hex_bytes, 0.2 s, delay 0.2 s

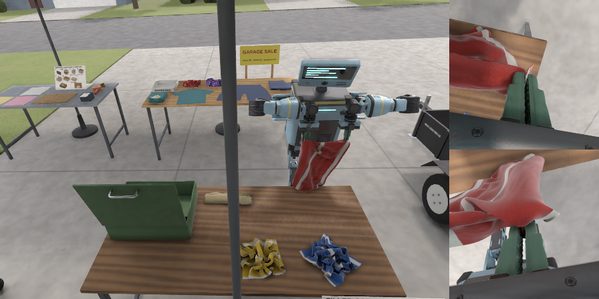R 463 909 1425, -1 100 -4, -100 0 4, 6. L 700 906 1416, 0 100 -4, 100 -1 -5, 2. Base. Camera 1265, -3 56 83, 100 5 0

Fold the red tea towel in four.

8157FE9398037D57FEF6E7F780193A80381F7FFFFF800800800
